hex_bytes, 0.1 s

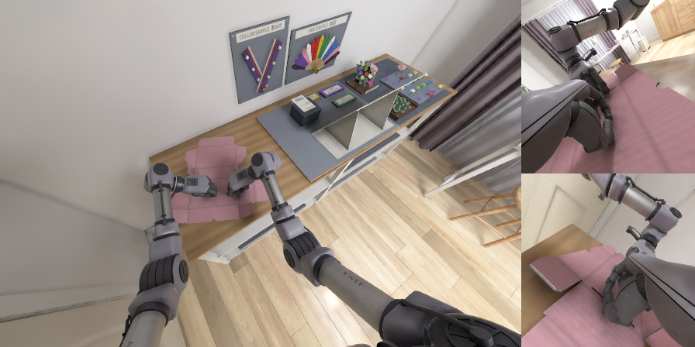R -112 707 295, -27 96 -9, -91 -29 -30, 0, tips 16 42 107, 21 51 110, 5 43 68, -12 41 61, -27 39 55. L -214 706 287, 30 95 5, -94 30 -14, 0, tips 15 -40 109, 21 -51 110, 5 -44 74, -11 -40 66, -27 -38 59. Base. Camera 1491, 0 87 49, 100 0 0

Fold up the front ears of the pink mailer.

7F67877D38127FE7FFFFF8008008008008008008008008008008008008008008008117858207F27E17B8FFF8008008008008008008008008008008008008008007F1800800800
